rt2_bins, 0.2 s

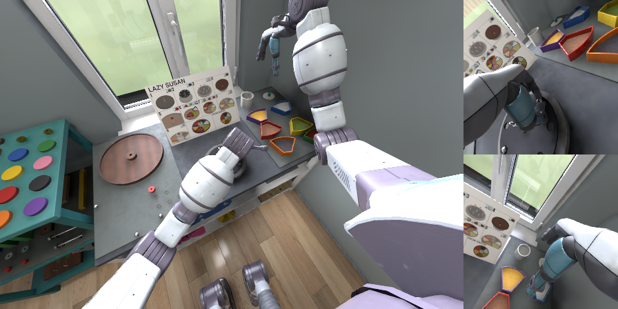R 808 -437 323, -1 0 -100, 100 0 -1, 119, tips 21 -14 152, 30 130 154, 6 130 155. L 593 -211 41, 0 2 -100, -96 29 0, 3, tips 24 -41 133, 27 -73 136, 9 -55 86. Base. Head -22 56. Camera 202 -26 673, 51 -20 -83, -37 -93 0

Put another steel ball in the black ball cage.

0 128 128 128 128 128 128 0 128 128 128 128 128 128 128 128 128 128 128 123 128 128 128 255 128 129 129 128 127 128 128 128 128 128 128 128 128 128
